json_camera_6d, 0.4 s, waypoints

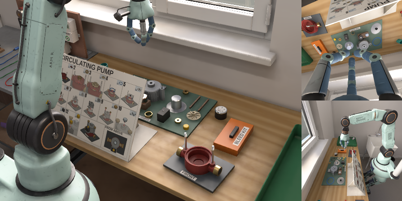R -28 -210 1264, 7 80 59, -17 -58 80, 13, tips 0 -15 147, 13 8 146, -13 7 146. Base. Camera 936, -7 -80 -59
{"arm": {"position": [-0.028, -0.210, 1.264], "rotation": [-0.984, 0.152, -0.097, -0.168, -0.577, 0.799], "gripper": 0.013, "thumb": [0.000, -0.015, 0.147], "index": [0.013, 0.008, 0.146], "middle": [-0.013, 0.007, 0.146]}, "base": [0.000, 0.000, 0.000]}

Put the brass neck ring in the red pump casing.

{"arm": {"position": [-0.029, -0.210, 1.263], "rotation": [-0.983, 0.154, -0.095, -0.168, -0.579, 0.797], "gripper": 0.014, "thumb": [0.000, -0.016, 0.146], "index": [0.013, 0.008, 0.146], "middle": [-0.013, 0.008, 0.146]}, "base": [0.017, 0.003, 0.028]}
